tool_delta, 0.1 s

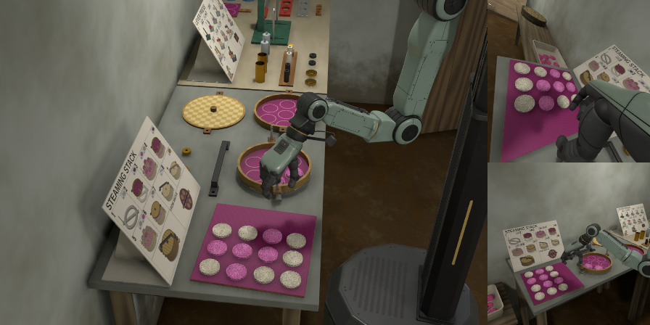R 101 1101 1339, 1 100 1, -81 1 -59, 41, tips 20 15 141, 20 97 143, 8 52 89, -13 49 79. Base. Camera 1214, 0 60 80, 100 0 0

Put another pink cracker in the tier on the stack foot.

R529537529498500512500t500500500i500500500m500500499r500500499 B500500500
